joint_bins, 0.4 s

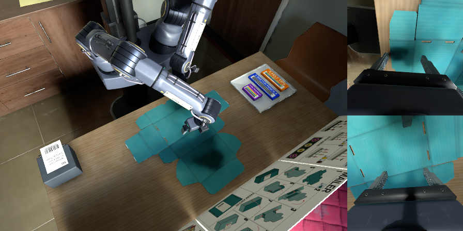R joints -13 72 14 57 -25 75 41, 537 15 29, -26 3 -97, 12 99 0, 100. L joints -20 46 7 118 -51 33 -17, 373 43 30, 7 0 -100, 100 0 7, 90. Torso joints 491. Base. Camera 864 -319 847, -44 30 -85, 53 85 2

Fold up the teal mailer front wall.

142 109 131 163 116 117 108 232 128 127 128 128 129 129 127 209 127 128 128 128
